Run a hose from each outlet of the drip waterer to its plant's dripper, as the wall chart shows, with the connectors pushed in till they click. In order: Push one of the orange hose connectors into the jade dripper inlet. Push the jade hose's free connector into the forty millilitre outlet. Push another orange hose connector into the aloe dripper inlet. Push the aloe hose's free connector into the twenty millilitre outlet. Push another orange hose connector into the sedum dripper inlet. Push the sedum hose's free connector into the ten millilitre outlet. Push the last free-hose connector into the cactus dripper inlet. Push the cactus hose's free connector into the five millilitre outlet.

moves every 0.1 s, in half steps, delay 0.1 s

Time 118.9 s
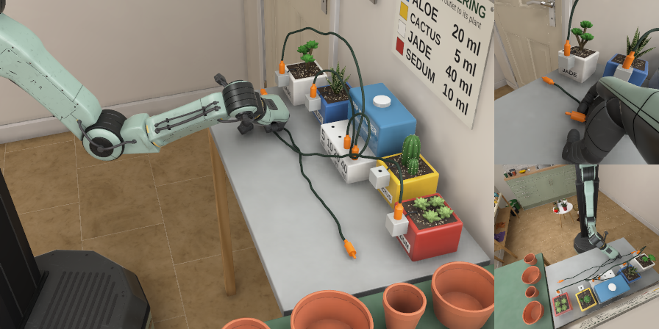C537 R497725586475587542585500552020t522528629i523581630m508553590r486549580e406702550

R504506502t500503500i501495500
R503506501t500503500i501495500
Rt499504500i500495500
Rt499504500i500495500
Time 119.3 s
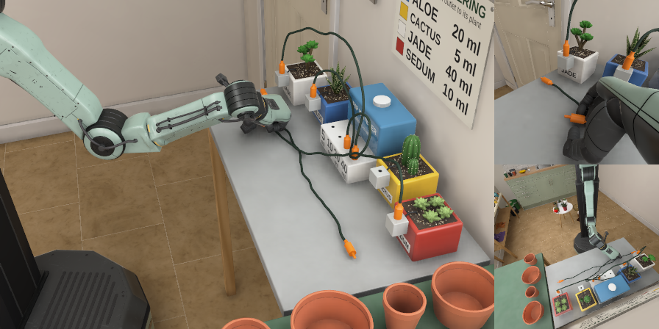C537 R498725587475587542585500552014t523532629i524577631m508553590r486549580e407702550

Rt499504500i500495500
Rt500504500i501494500
Rt500504500i501497500
Ri500500499
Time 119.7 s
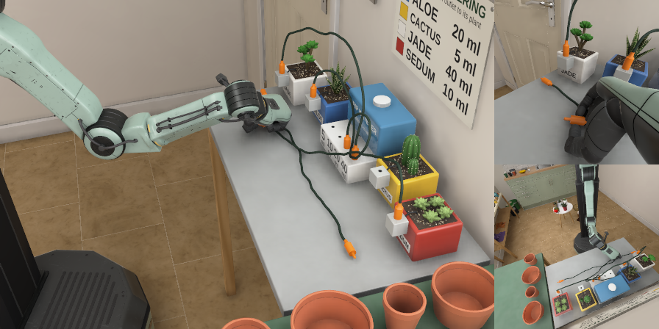C537 R499725587475587542585499552007t523537629i524572632m508553590r486549580e407702550

Rt500503500
Rt499503500
Rt500504500
R499502498t499502499i500497499r500500499
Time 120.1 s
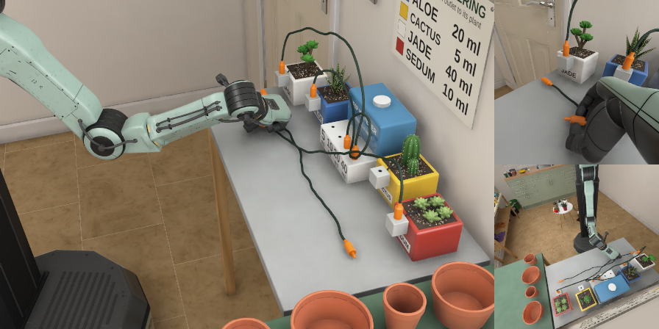C537 R498725587475587542585499552004t523539629i524573631m508553590r486549580e407702550

R496498498t500506497i501492497m500500497r500500497
R495486496t501511494i502487494m500499496r500500496
R492474496t501510495
R492474496t500506497i501493497m500500496r500500497
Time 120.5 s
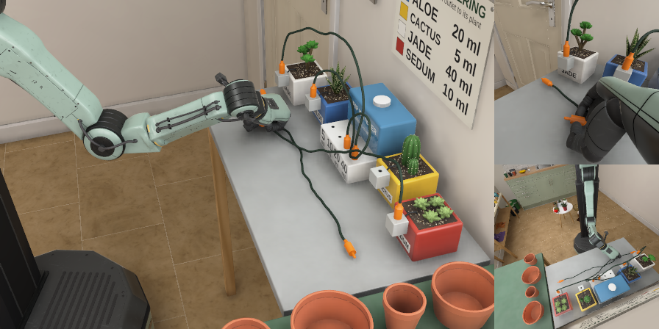C537 R498724586475587541585500552001t522541628i524571630m508552587r486549577e407702550

R495482496t500504498i501495498m500500496r500500497
R499490498m500500496r500500497
R500494500m500500496r500501497
Rt501505498m500500496r500501497
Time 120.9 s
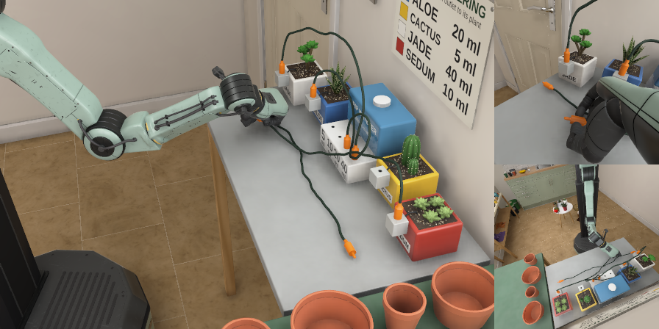C537 R497720585475587542585500552002t522541628i524571630m508552582r486549573e407702550

hold
Rm500501497r500501497
hold
R498498501t500506497i501494497r500501498
